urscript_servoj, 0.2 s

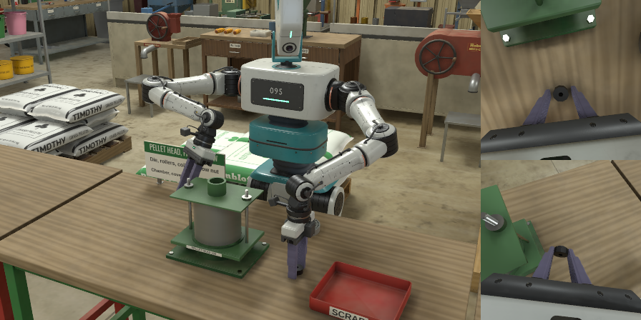R joints 92 35 -100 115 64 -91 -68, 484 -169 137, 38 -22 -90, -50 -87 0, 34. L joints 80 39 -99 72 87 -74 125, 546 271 15, -1 0 -100, -100 -1 1, 52. Torso joints 383. Base. Camera 1768 793 879, -80 -47 -37, -50 87 -1
servoj([1.6128, 0.6026, -1.7437, 2.0050, 1.1141, -1.5890, -1.1863]) # right
rq_move(187) # right
servoj([1.3959, 0.6736, -1.7227, 1.2632, 1.5202, -1.2856, 2.1832]) # left
rq_move(151) # left
set_torso([0.383])
set_base([0.000, 0.000, 0.0000])

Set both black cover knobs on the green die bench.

servoj([1.6308, 0.6134, -1.6447, 1.8375, 1.3287, -1.6214, -1.2101]) # right
rq_move(252) # right
set_base([0.000, 0.000, -0.0003])
